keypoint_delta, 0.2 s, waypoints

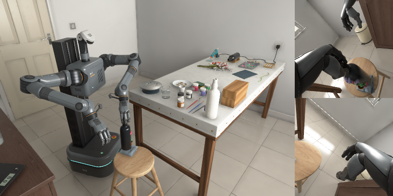R -277 725 929, 0 100 0, 73 0 -69, 53, tips 17 12 124, 27 82 125, 6 82 125, -16 82 121. L -180 732 1129, 2 100 -9, -21 9 97, 19, tips 17 -31 123, 25 -63 124, 6 -70 125, -14 -61 121. Camera 1458, -1 45 90, 100 2 0

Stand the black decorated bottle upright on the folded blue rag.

R500500500496499504503499497t500500500i500500500m500500500r500501500 L501501501504499485498502513t503479493i499510496m500509497r500499500
